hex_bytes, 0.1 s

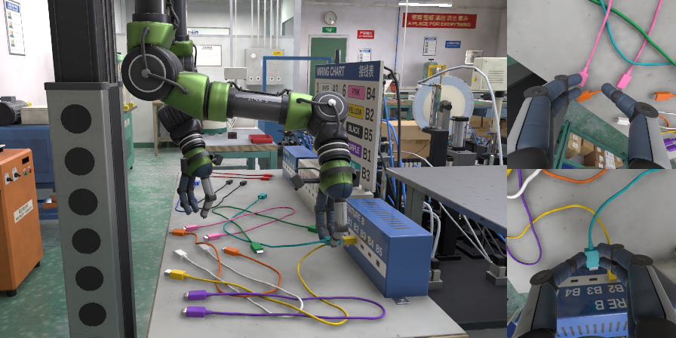R 152 307 785, -1 100 6, -16 -6 98, 14, tips 0 -15 144, 12 16 146, -12 17 146. L -135 326 1007, 0 100 1, 71 1 -71, 28, tips 0 23 145, 12 -22 146, -12 -22 146. Base. Camera 383, 0 22 98, 100 0 0

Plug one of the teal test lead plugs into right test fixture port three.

8018047FE800800800FFF800800800800800800800800800800800800800800800C6B800800800800800800800800800800800800
